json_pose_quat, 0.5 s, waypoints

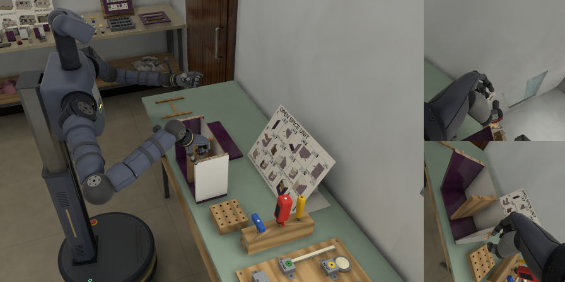R 482 -310 1114, 14 -13 -98, 68 74 -1, 8, tips 15 31 124, 15 64 125, 6 43 74, -10 40 66, -22 39 60. L 549 188 1176, 11 -94 33, -99 -14 -5, 11, tips 18 -29 106, 18 -66 108, 6 -43 74, -9 -40 66, -22 -40 59. Base. Camera 314 -1397 2086, 15 76 -63, 98 -19 1
{"right": {"position": [0.482, -0.310, 1.114], "rotation": [0.087, 0.362, 0.927, -0.037], "gripper": 0.008, "thumb": [0.015, 0.031, 0.124], "index": [0.015, 0.064, 0.125], "middle": [0.006, 0.043, 0.074], "ring": [-0.010, 0.040, 0.066], "little": [-0.022, 0.039, 0.060]}, "left": {"position": [0.549, 0.188, 1.176], "rotation": [0.526, 0.423, -0.394, 0.624], "gripper": 0.011, "thumb": [0.018, -0.029, 0.106], "index": [0.018, -0.066, 0.108], "middle": [0.006, -0.043, 0.074], "ring": [-0.009, -0.040, 0.066], "little": [-0.022, -0.040, 0.059]}, "base": [0.000, 0.000, 0.000]}

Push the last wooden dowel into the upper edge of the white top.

{"right": {"position": [0.481, -0.310, 1.119], "rotation": [0.085, 0.360, 0.928, -0.040], "thumb": [0.015, 0.030, 0.124], "index": [0.015, 0.062, 0.125], "ring": [-0.009, 0.040, 0.066]}, "left": {"index": [0.018, -0.065, 0.107]}}
